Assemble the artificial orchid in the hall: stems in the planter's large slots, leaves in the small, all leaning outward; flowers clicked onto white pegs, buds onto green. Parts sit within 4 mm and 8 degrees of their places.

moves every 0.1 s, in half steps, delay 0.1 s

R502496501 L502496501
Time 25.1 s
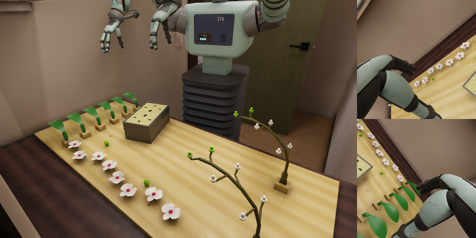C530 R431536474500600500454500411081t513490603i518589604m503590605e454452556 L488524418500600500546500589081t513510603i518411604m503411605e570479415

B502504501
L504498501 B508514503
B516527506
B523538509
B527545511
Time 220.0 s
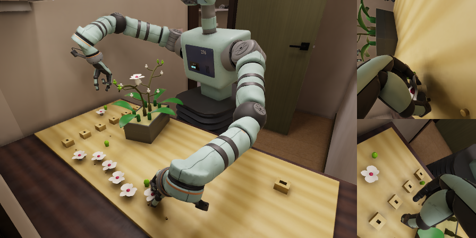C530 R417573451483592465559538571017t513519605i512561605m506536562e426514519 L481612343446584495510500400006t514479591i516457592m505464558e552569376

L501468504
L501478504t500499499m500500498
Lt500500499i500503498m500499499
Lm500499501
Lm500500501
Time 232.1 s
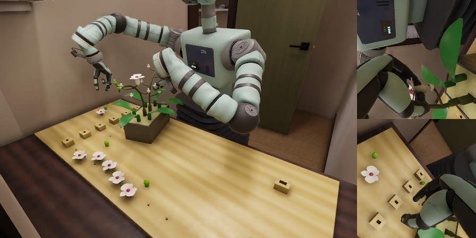C530 R417573451483592465559538571017t513519605i512561605m506536562e426514519 L480571441441572536450502413005t512478591i516458591m505463554e548572378

hold
hold
L500500500t502499500
hold
L501498502
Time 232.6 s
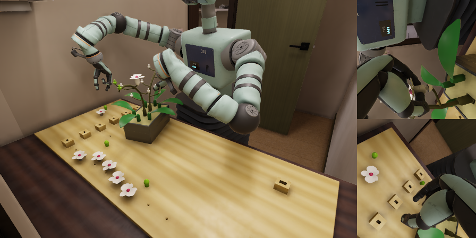C530 R417573451483592465559538571017t513519605i512561605m506536562e426514519 L480571441441572536450502413005t513479591i516458591m505463554e549572378

L503492503
L503488503
L502484501
L502484501
hold
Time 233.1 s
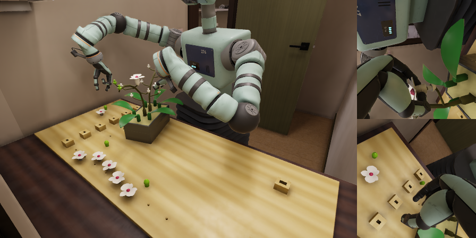C530 R417573451483592465559538571017t513519605i512561605m506536562e426514519 L480569441441572536450502413006t514479592i516457592m505463554e548571378

hold
hold
L504488499503500503500e501508502
L507478494506500507500e506510500
L508476491513500509500
L506478492518500512500
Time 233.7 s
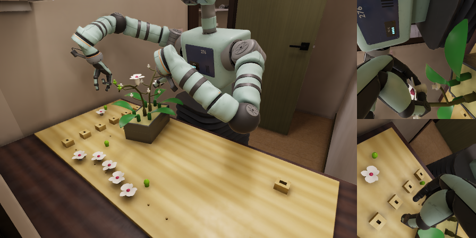C530 R417573451483592465559538571017t513519605i512561605m506536562e426514519 L480567441439570538450503413007t514479592i516457592m505463554e549571378

L501482498524502512500
L499488504527502515500
L498498509529502515500
L498508509529504515500
L499512504527504513500
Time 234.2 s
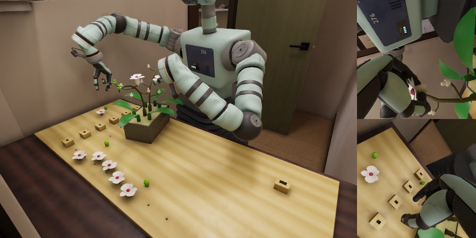C530 R417573451483592465559538571017t513519605i512561605m506536562e426514519 L480563441432552552448517416007t514479592i516457592m505463554e553582382

L501512502522502512500
L501508502517502510500
L501506502514502506500
L502504501510502505500t500497498
L502506501505500503500
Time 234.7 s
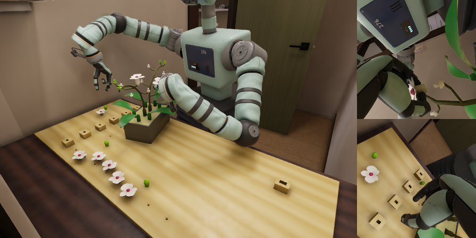C530 R417573451483592465559538571017t513519605i512561605m506536562e426514519 L480566441430533563443528422007t514479592i516457592m505463554e556594390

hold
hold
hold
L501500502504500499500
L501504502505500496500
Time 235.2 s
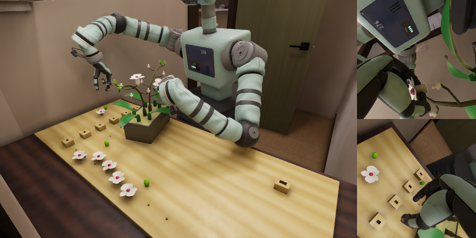C530 R417573451483592465559538571017t513519605i512561605m506536562e426514519 L480567441429531564443529423007t514479591i516457592m505463554e557595391

L501506502
L501504502
L501502504
L500502506
L500502506
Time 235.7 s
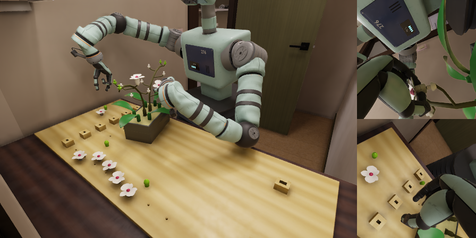C530 R417573451483592465559538571017t513519605i512561605m506536562e426514519 L480568441430530564444531424006t513479591i516457592m505463554e557596393

L500502506
L499504504
L501506502
hold
hold
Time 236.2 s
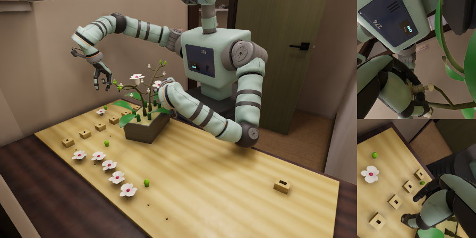C530 R418573451483592465559538571017t513519605i512561605m506536562e426514519 L480569442430530564443531424006t512478591i516457592m505463554e558597393

L498502501
hold
hold
L501498502
L501492502
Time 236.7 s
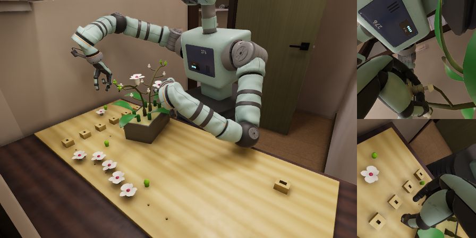C530 R418573451483592465559538571017t513519605i512561605m506536562e426514518 L480569442430531564444531424006t512478591i516457592m505463554e558597393

L501488502
L501484504
L503488503
hold
hold
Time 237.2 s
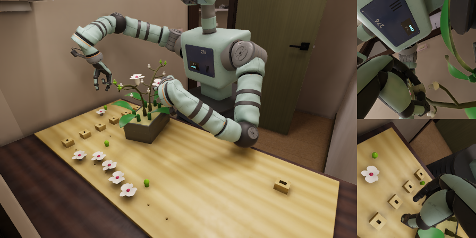C530 R417573451483592465559538571017t513519605i512561605m506536562e426514519 L479567442430531564444531424006t513479591i516457592m505463554e557596392

hold
L502500499493508504500
L502502499484514509500
L502502499480514510500
L502500499482514509500
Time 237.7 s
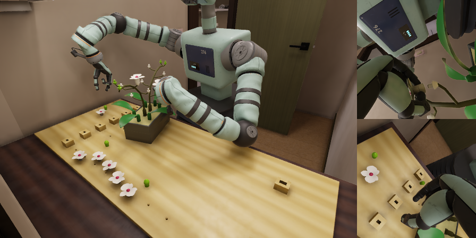C530 R417573451483592465559538571017t513519605i512561605m506536562e426514519 L480568442433533567437523426006t513479591i516457592m505463554e555594391

L502500499489510505500
hold
hold
hold
L504500501
L504504501
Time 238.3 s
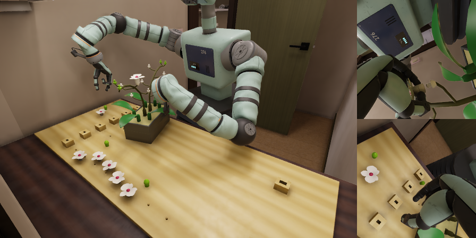C530 R417573451483592465559538571017t513519605i512561605m506536562e426514519 L480568441436535568433516428006t513479591i516457592m505463554e552591389

L502504501
L501504502
L501504502
L501506502t501499499i501505497
Li501506497
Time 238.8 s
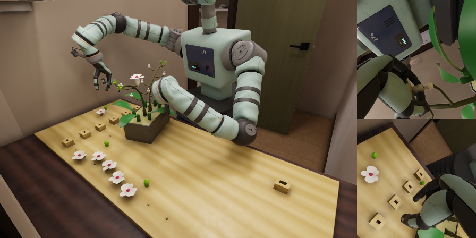C530 R418573451483592465559538571017t513519605i512561605m506536562e426514519 L480570441436535568433516428006t512478591i516457592m505463554e553591389

Lt502499499
hold
hold
R502490499499502502500
R504484493496504507500
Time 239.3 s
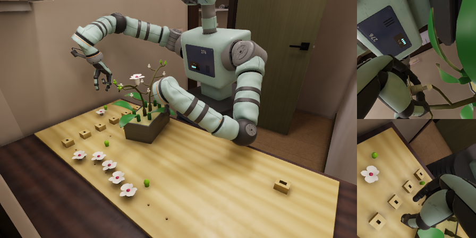C530 R418573451483592465559538571017t513519605i512561605m506536562e426514518 L480570441436535568433516428006t512478590i516457592m505463554e554591389

R511478480493508512500
R518476468492512515500
R524474454486516517500
R527474442481518514500
R526480438477520507500
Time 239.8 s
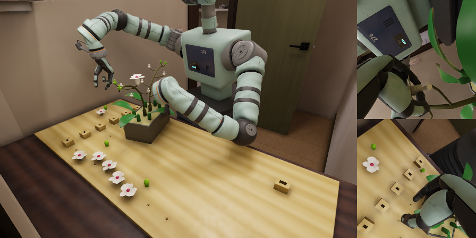C530 R421567442467585459561552560017t513519605i512561605m506536562e429510516 L480570441436535568433516428006t513478590i516457592m505463554e553591389

R524488439475520501500
R519498449478518496500e504510478
R516504460481514491500e500514485
R511510474483512490500e494516495
R506512484488510493500
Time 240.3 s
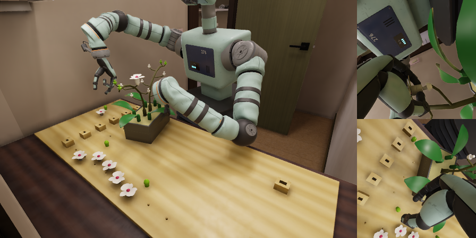C530 R426566427462578450570560539017t513519605i512561605m506536562e430511510 L480570441436535568433516428006t513478590i516457592m505463554e553592389

R504512493492506494500
R504510499494502495500
hold
R501500504
hold
